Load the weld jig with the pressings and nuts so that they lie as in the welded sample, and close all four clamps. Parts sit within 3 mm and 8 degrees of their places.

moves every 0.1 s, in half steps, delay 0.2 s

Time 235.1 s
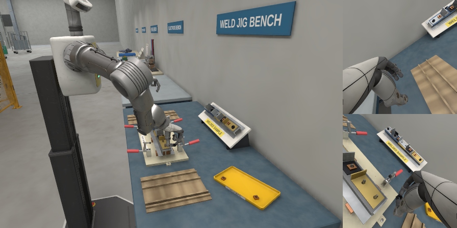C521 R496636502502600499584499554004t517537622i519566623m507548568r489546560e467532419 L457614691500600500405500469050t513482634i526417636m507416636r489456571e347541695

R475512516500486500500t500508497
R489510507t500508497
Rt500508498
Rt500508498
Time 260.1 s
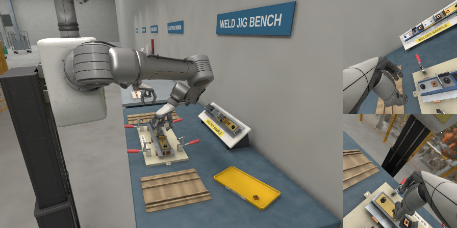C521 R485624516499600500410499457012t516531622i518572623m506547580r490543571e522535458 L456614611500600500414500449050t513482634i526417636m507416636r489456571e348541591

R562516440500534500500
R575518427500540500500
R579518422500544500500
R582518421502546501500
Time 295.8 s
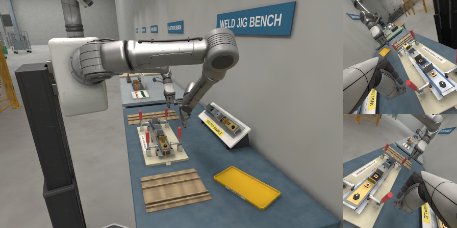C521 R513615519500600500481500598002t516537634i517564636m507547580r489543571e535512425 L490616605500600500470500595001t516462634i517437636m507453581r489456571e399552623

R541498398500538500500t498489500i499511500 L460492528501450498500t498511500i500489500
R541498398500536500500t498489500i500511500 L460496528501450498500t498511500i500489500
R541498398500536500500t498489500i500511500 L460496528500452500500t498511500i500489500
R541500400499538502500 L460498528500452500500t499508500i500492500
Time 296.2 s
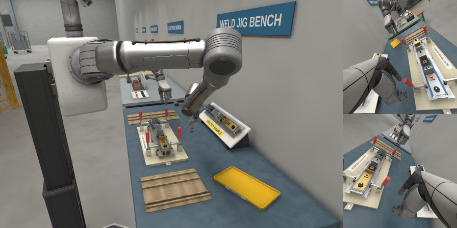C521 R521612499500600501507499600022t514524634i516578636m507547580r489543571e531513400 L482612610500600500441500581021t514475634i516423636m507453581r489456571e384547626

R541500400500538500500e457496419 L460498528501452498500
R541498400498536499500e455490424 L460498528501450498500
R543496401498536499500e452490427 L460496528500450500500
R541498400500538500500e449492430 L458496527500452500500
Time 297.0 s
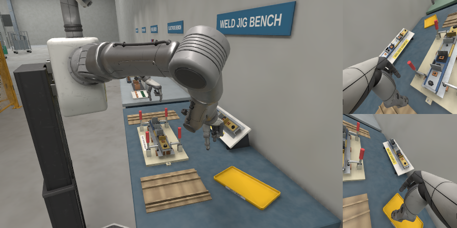C521 R539611457500600501558500581038t512513635i516589636m507547580r489543571e510512363 L466611623500600500402500522038t512486634i516412636m507453581r489456571e359533624

R541498400500538500500 L459498530500452500500
R541498400501538498500 L459500530502452501500
R540498402499536497500 L461502526502452501500
R537500409498534499500e475482482 L466504524502456501500
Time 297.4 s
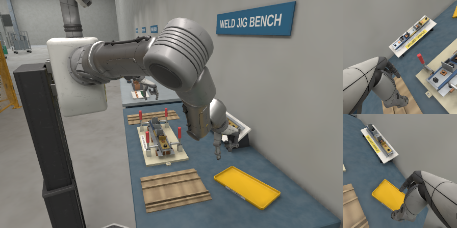C521 R548611436500600500578500563038t512513635i516589636m507547580r489543571e500509354 L458611629500600499401500487038t512486634i516412636m507453581r489456571e349532621

R532502422500530500500e486486493 L471506521500464500500
R524508441500522500500 L477510517500472500500
R514514462498514499500 L483512511502482501500
R506512479498508499500 L490510505502490501500
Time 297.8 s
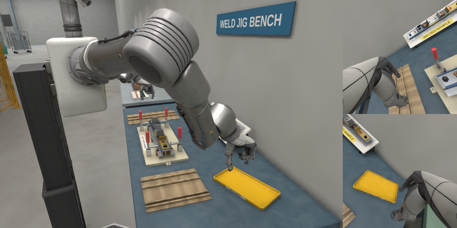C521 R556611417500600501591500542038t512513635i516589636m507547580r489543571e494506349 L451611635500600500410500457038t512486634i516412636m507453581r489456571e343536618

R501506492
R499500497
L498498499
hold
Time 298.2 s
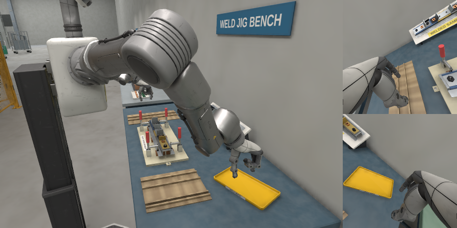C521 R558614411500600500593500536038t512513635i516589636m507547580r489543571e493506349 L449614636500600500414500449038t512486634i516412636m507453581r489456571e341540616

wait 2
R497498503 L497498501
hold
L497500501
hold
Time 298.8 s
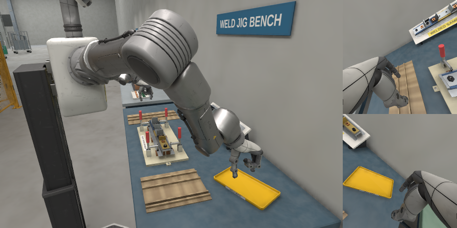C521 R558614411500600500593500536038t512513635i516589636m507547580r489543571e493506349 L449614636500600500414500449038t512486634i516412636m507453581r489456571e341540617

hold
hold
hold
hold
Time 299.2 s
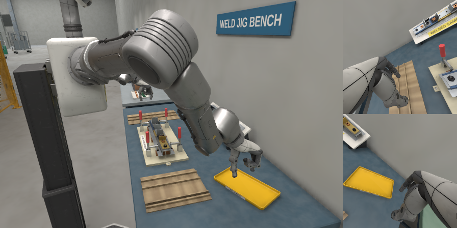C521 R558614412500600500593500536038t512513635i516589636m507547580r489543571e493506349 L449614637500600500414500449038t512486634i516412636m507453581r489456571e341540617

hold
hold
hold
hold
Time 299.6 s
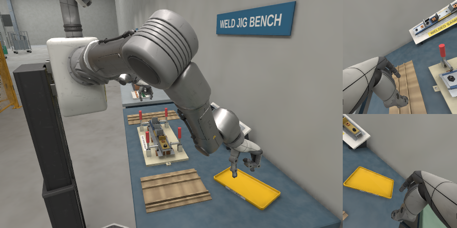C521 R558614412500600500593500536038t512513635i516589636m507547580r489543571e493506349 L449614637500600500414500449038t512486634i516412636m507453581r489456571e341540617

hold
hold
hold
hold
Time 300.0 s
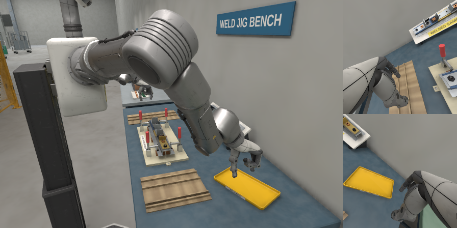C521 R558614412500600500593500536038t512513635i516589636m507547580r489543571e493506349 L449614637500600500414500449038t512486634i516412636m507453581r489456571e341540617

done
